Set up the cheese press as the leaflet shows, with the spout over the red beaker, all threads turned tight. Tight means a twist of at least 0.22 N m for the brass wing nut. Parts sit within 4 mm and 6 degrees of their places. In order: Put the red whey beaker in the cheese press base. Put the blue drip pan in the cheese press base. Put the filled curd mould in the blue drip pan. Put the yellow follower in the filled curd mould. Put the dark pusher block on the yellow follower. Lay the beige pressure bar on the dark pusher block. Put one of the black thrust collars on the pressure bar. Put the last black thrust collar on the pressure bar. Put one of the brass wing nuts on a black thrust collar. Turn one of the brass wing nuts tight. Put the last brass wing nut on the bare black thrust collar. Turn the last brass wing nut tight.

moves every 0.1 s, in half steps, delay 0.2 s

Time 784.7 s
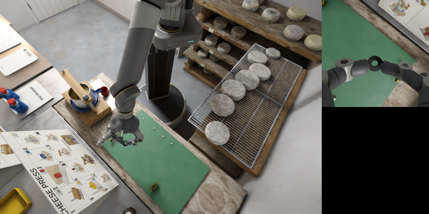C562 R464678299490592463401494512016t500478658i530608670m500518660r470596676e503547388

R424458560502504500500i500502498r500505497
R424460560502504500500t500503499i500499500
R424462560500504500500i500497502
R424462561500504500500t500502499
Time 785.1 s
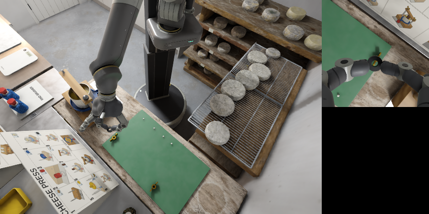C562 R447668312488592463401494515016t500478658i530607670m500518660r470603672e496539398

R425464564502504498500
R427466566502504500500r500501500
R428470569500504500500
R429474573500504500500
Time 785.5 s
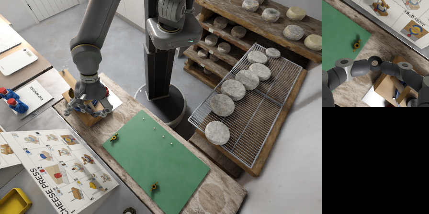C562 R428659327487592464402494519016t500478658i530605672m500518660r470604671e489534410

R427476574500504500500
R429482575500504500500
R432486578500504500500e474494537
R434488580502504500500e474496535
